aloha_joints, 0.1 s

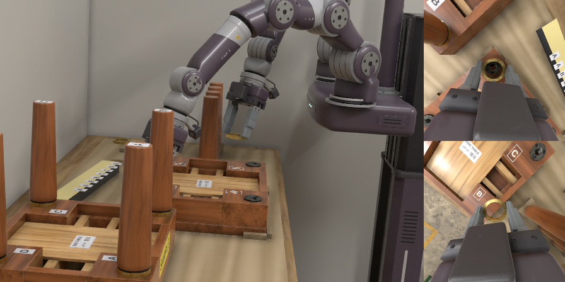R joints -56 26 33 81 -7 19 9, 352 227 1010, 24 28 -93, 80 -60 2, 53. L joints 35 46 29 59 -5 22 8, 535 535 960, 31 26 -91, 64 -77 0, 53. Torso joints 786. Base. Camera 344 2016 1391, 4 -97 -22, -100 -5 6
[0.616, 0.794, 0.510, 1.030, -0.083, 0.391, 0.143, 0.57, -0.977, 0.454, 0.576, 1.411, -0.125, 0.330, 0.152, 0.56, 0.786, 0.000, 0.000, 0.000]

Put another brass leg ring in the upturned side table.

[0.615, 0.793, 0.510, 1.031, -0.083, 0.390, 0.144, 0.47, -1.043, 0.459, 0.619, 1.450, -0.032, 0.230, 0.068, 0.47, 0.786, 0.000, 0.000, 0.000]
